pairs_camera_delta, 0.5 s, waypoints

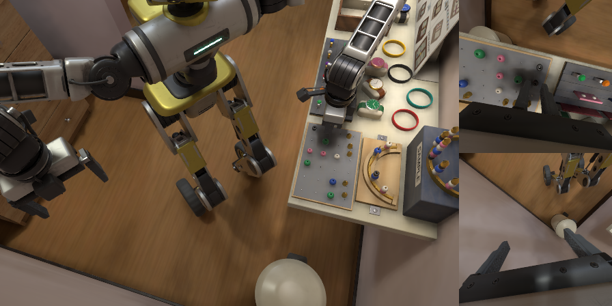R -290 74 606, 9 47 88, 82 -53 20, 110. L 271 -76 890, 9 47 88, 28 -86 43, 21. Base. Camera 812, -9 -47 -88

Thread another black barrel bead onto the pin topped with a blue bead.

L: position x=+2 y=+5 z=+9 rotation rx=+0.0 ry=+0.0 rz=+0.1 | base forward=+0 left=+0 turn_left=+0.0
